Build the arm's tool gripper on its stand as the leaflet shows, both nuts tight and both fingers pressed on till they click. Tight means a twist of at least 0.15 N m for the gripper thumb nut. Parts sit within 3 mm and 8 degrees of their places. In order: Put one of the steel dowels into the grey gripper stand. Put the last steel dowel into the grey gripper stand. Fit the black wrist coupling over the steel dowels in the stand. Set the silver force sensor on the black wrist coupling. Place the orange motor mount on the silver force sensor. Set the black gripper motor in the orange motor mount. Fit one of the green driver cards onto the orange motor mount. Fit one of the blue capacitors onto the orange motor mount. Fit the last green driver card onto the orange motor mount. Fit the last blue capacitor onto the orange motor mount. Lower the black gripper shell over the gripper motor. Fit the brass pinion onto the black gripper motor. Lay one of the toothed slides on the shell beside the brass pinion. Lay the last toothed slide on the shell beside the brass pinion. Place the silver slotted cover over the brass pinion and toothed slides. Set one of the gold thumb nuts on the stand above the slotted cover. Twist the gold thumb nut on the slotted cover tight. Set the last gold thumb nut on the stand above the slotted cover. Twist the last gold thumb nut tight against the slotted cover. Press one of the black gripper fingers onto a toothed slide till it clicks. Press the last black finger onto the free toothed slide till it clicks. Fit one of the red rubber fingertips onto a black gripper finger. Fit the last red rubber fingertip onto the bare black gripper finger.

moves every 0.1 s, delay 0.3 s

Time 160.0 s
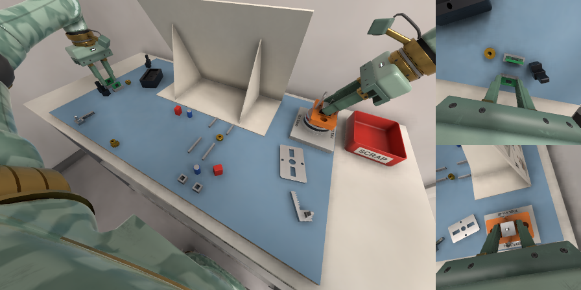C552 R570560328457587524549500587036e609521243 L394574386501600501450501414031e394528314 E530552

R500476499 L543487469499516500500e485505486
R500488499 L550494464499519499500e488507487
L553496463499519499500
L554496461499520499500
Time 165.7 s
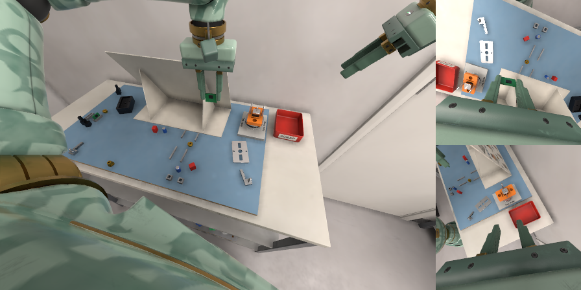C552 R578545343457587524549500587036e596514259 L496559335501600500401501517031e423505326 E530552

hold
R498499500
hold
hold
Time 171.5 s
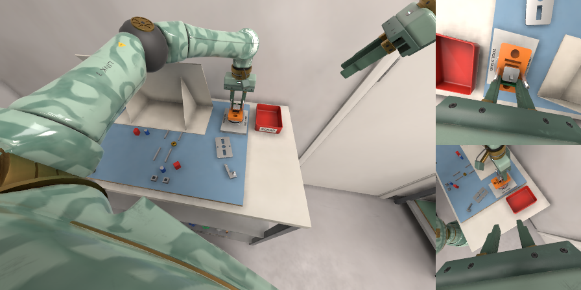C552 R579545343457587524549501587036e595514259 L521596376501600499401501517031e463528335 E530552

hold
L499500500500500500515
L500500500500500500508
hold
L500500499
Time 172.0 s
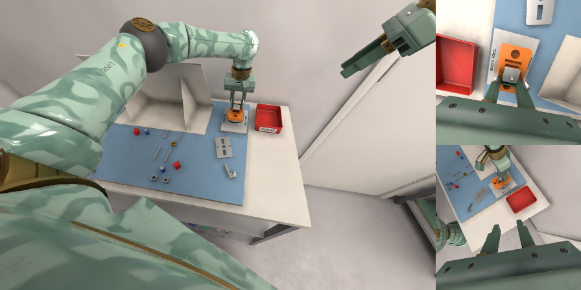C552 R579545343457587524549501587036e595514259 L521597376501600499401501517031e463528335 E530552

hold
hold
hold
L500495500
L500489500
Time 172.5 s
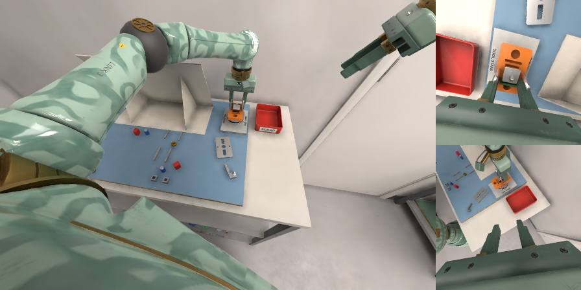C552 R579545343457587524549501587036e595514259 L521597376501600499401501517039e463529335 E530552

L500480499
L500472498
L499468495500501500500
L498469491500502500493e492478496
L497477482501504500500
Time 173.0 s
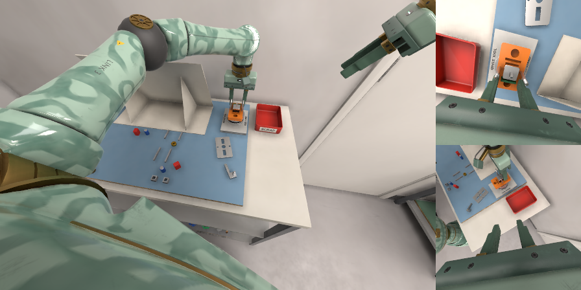C552 R579545343457587524549501587036e595514259 L521593376501600499401501517039e462527335 E530552

L495485474501506500500
L492493466501508499500
L489498462502510499500
L486500461502511499500
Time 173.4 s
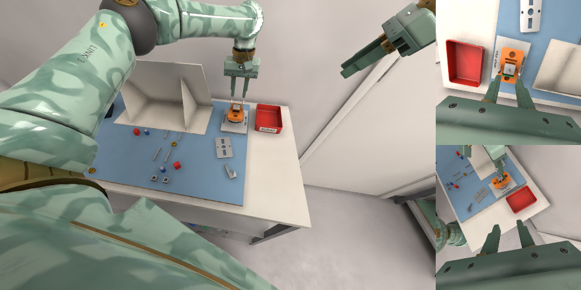C552 R579545343457587524549501587036e595514259 L521581373501600500402501520032e459518334 E530552

L484500461502512500500
L482500464502512499500
L479501468502512499500
L477500472502511499500
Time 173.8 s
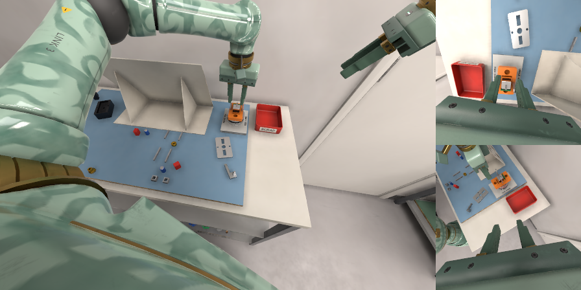C552 R579545343456587524549501587036e595514259 L516579358503600503406501533032e447514334 E530552

L474500475502511499500
L472500479501512499500
L469501482501512499500
L467501486502512499500
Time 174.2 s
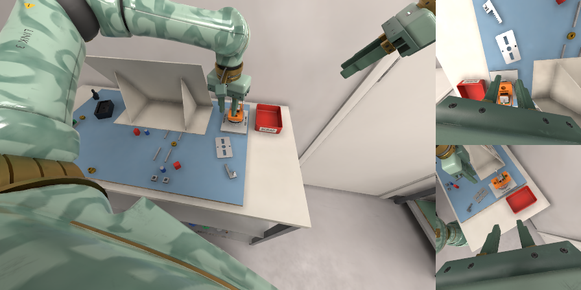C552 R579545343456587524549501587036e596514259 L508580344505600507413501549032e434513332 E530552

L464500490502511499500
L462500494502511499500
L459501496501512498500
L457501500501512498500
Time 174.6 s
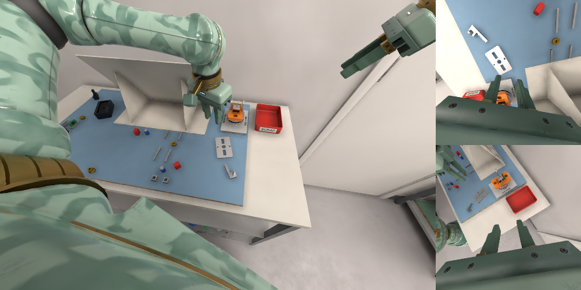C552 R579545343456587524549501587036e595514259 L495580337508599509422501563032e419516329 E530552

L454502504502511499500
L451507508502511499500
L449514511502512499500
L446521515501512498500
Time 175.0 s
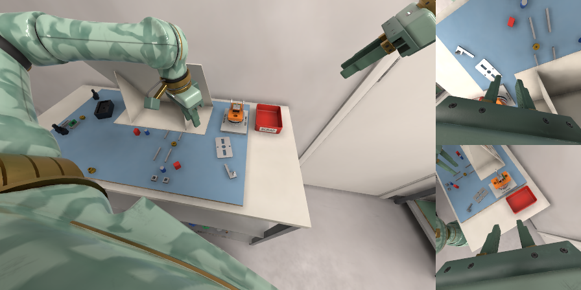C552 R579545343456587524549501587036e596514259 L479580335513599510434502575032e400524320 E530552

L444527518501511498500
L443532521502511499500e479530460
L443534523502511499500
L450530522501509499500
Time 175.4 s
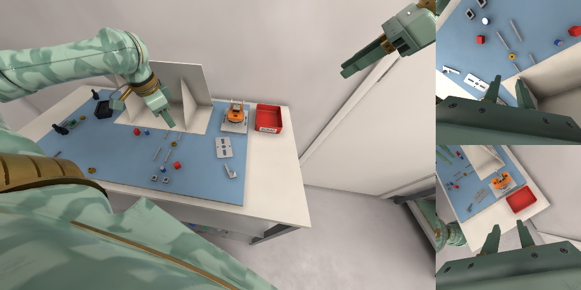C552 R579545343457587524549501587036e596514259 L458585340518598510448501585032e383537304 E530552

L458525519501507499500
L471517513501505500500
L481510509501503500500
L490504504
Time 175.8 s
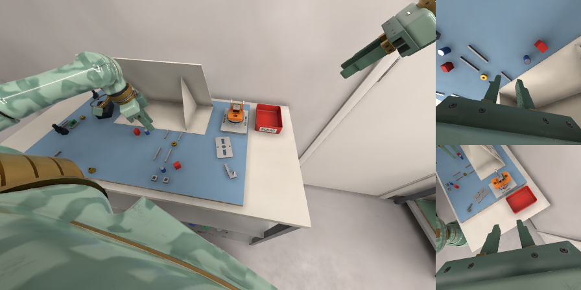C552 R579545343457587524549501587036e596514259 L436598349523597509461501592032e376547290 E530552

L496501501
hold
hold
hold
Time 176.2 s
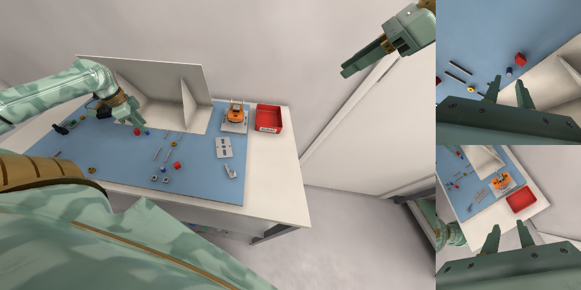C552 R579545343457587524549501587036e596514259 L427603353524597508466501594032e375549288 E530552

L500505500e500504499
L501511499
L501514500
L501513499e500495502
L500509499e500494502
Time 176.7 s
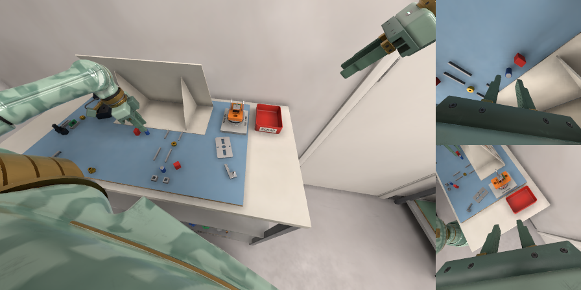C552 R579545343457587524549501587036e596514259 L427604353524597508466500594032e375549288 E530552

L500504499
hold
hold
L500500500500500500476
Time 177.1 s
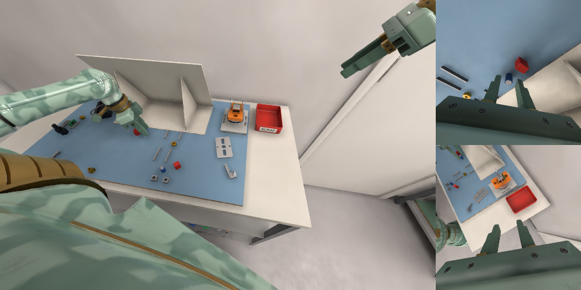C552 R579545343457587524549501587036e596514259 L428609353524597508466500594032e375548288 E530552

hold
hold
hold
hold
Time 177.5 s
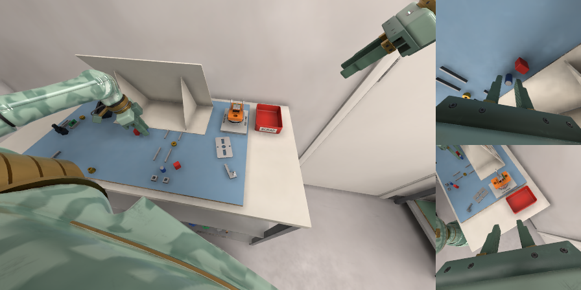C552 R579545343457587524549501587036e596514259 L428610353524597508466500594015e375548288 E530552

hold
L504495497500499500500
L511489494500498500500
L522480489500496500500
L532472485500495500500
L542465481500493500500
L550462479500491500500
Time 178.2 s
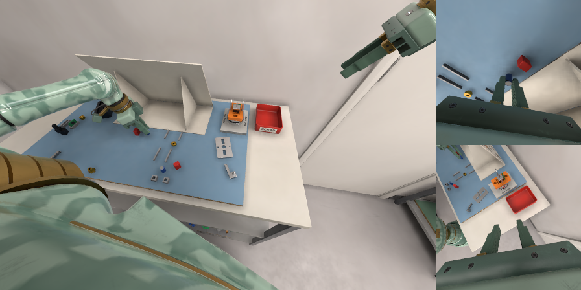C552 R579545343457587524549501587036e596514259 L430608352523597509464500593015e375547288 E530552

L554466479499490500500
L554473481499489500500
L553482484499489499500
L551489487500489499500
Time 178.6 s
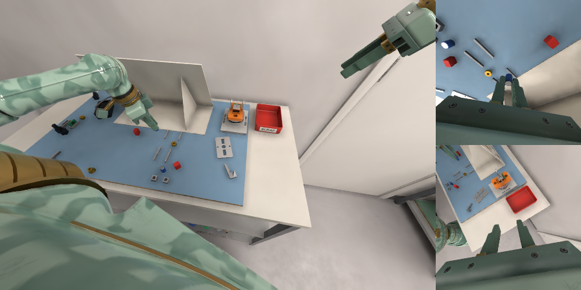C552 R579545343457587524549501587036e596514259 L446594345522597512455499589015e377543294 E530552

Re501500500 L548494491500489499500e535474538
L547495494500489499500e539473535
L544494498500489499500e541473531
L542495500500489500500e542477528
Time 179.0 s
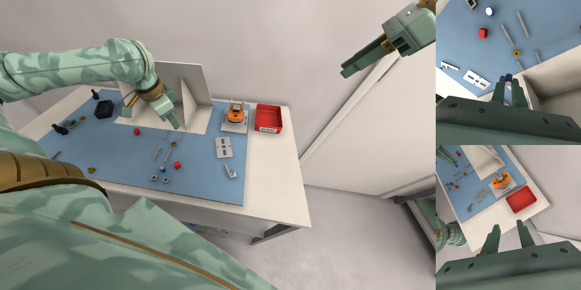C552 R579545343457587524549501587036e596514259 L468586338519597514441500581015e388535310 E530552

L539494504500489500500
L537494506500489499500
L535494510500489499500
L532494514500490499500
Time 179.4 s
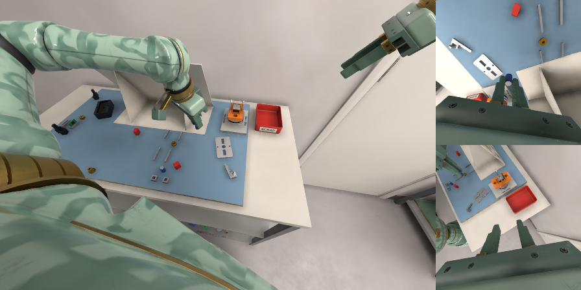C552 R579545343457587524549501587036e596514259 L486584337517597517429500570015e405523324 E530552

L530494517500489499500
L527494520500489499500
L525495523501489500500
L523495527501489500500
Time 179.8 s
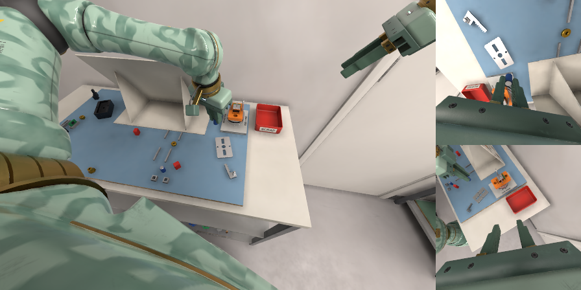C552 R579545343457587524549501587036e596514259 L501582341514597519419501558015e422517330 E530552

L520495530501489500500
L518494533500489499500
L515494537501489499500
L513495539501489500500
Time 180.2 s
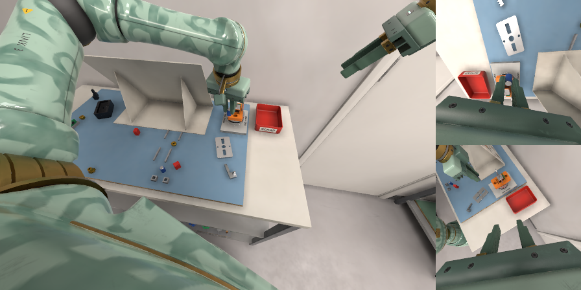C552 R579545343457587524549501587036e596514259 L512580350511597521410500544015e435514333 E530552

L510496540501490500500
L507498538501491500500
L504504532501493500500
L502510525501495500500
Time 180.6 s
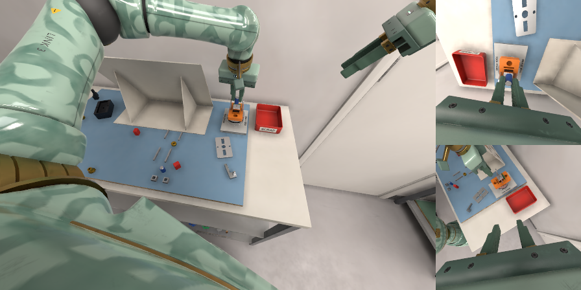C552 R579545343457587524549501587036e596514259 L519578365508597522404501529015e446515334 E530552

L501518516501497499500
L500524509501498499500
L499524504
L499520501
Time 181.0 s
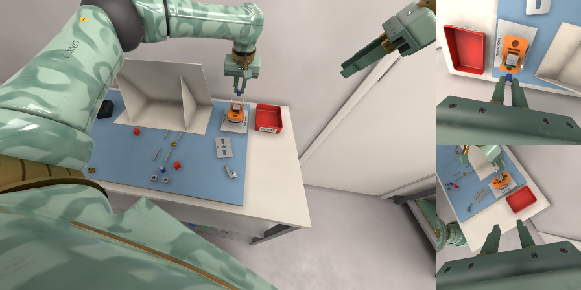C552 R579545343457587524549501587036e596514259 L522580378505597522402501519015e454519335 E530552

L499514500
L499508499
L499504499
hold
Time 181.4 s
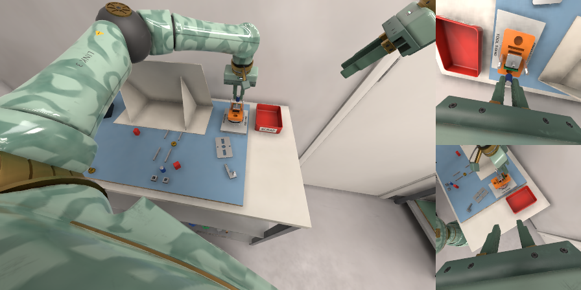C552 R579545343457587524549501587036e596514259 L522589380505597523402501517015e455524336 E530552

hold
hold
L500500500
L500502500
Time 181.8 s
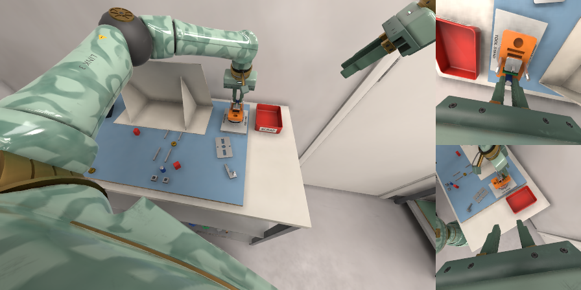C552 R579545343457587524549501587036e596514259 L522592380505597523402501517015e455525336 E530552

L500503499
L500502499
L500502499
L500502500
L499502500
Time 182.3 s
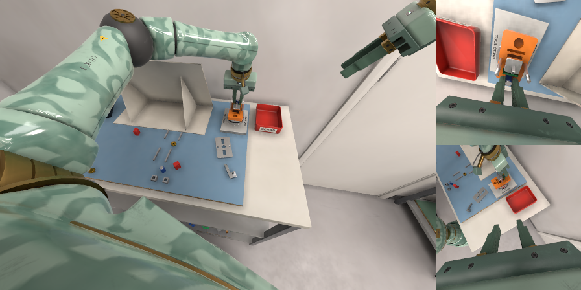C552 R579545343457587524549501587036e596514259 L522593380505597523402501517015e455526336 E530552

L499502499
L500503499e501497499
L500503499e503499500
L500503500
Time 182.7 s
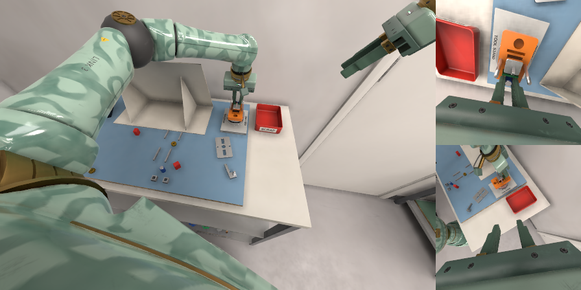C552 R579545343457587524549501587036e596514259 L522594381505597523402501517015e455526336 E530552

hold
L499501500
L500500499
L500500499
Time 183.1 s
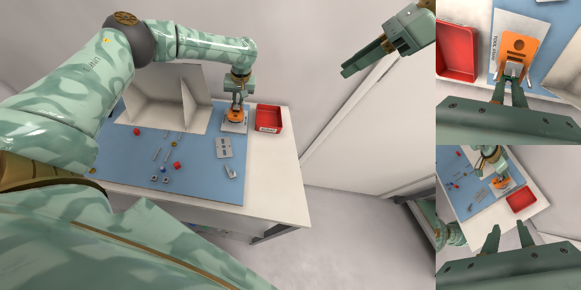C552 R579545343457587524549501587036e596514259 L522596381505597523402501517015e455527336 E530552

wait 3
L499500499499500500514
L499500499499500500508
hold
L500499500
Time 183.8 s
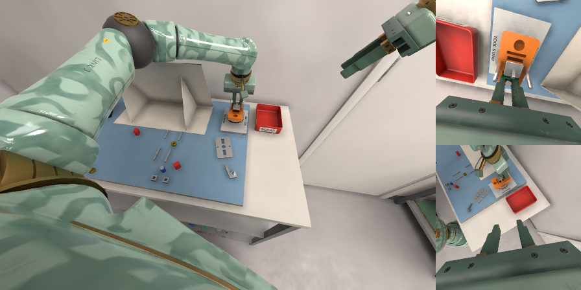C552 R579545343457587524549501587036e596514259 L522596381505597523402501517015e456527336 E530552

hold
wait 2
L500494499
L500487499
L499475499
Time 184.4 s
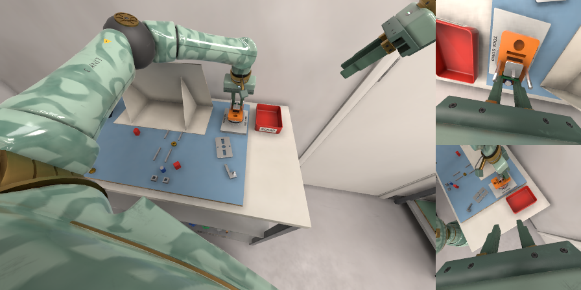C552 R579545343457587524549501587036e596514259 L522596381505597522402501517023e456527336 E530552

L498466497
L494465488500501501500
L488471475499502501515
L479483459497503501500
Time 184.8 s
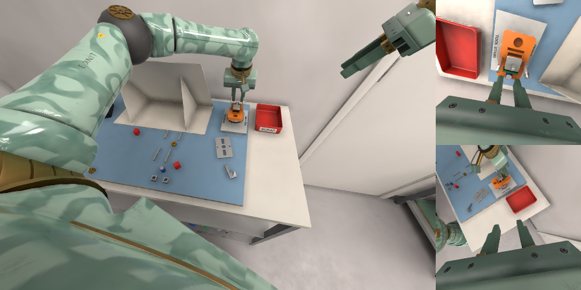C552 R579545343457587524549501587036e596514259 L522589380505597523402502517023e455524336 E530552

L471494446496504501500e461483494
L465503439495505501500
L463506439494506502500
L463507447493507502500
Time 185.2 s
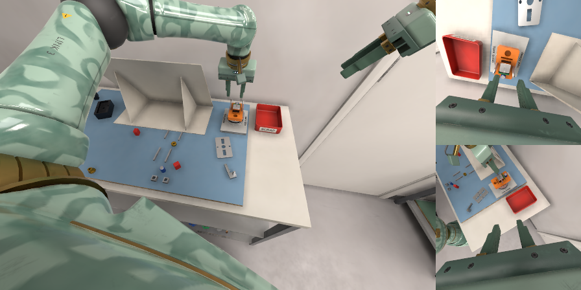C552 R579545343456587524549501587036e595514259 L515579368505598521402501521038e446516335 E530552

L464507457493507502500
L466508470493506503500
L468508480493506503500
L471507492494506503500
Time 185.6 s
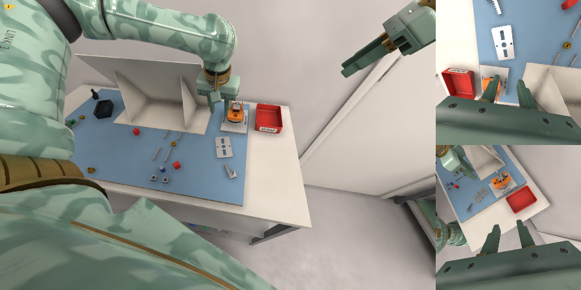C552 R578545343456587524549501587036e595514259 L500581345505599514404501529038e429513331 E530552

L473507502494507503500
L477507510495506502500
L482507514496504502500
L488508513497503502500
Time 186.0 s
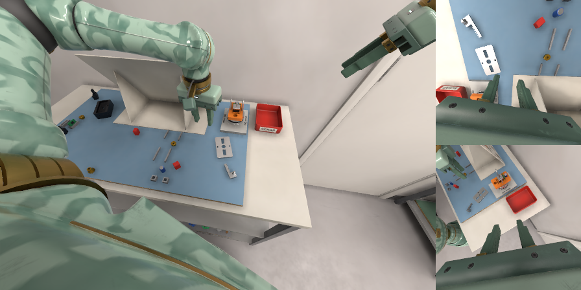C552 R578545343457587524549501587036e596514259 L488584339503600505407501538038e416517328 E530552

L493508509
L497505504
hold
hold
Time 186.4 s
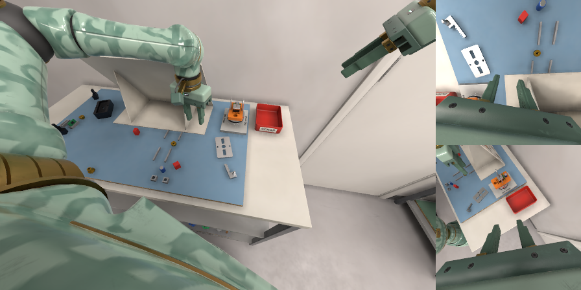C552 R578545343457587524549501587036e596514259 L481587344501600499410501544038e411521327 E530552

hold
hold
B501502509
B502507525
L498500501 B502511542
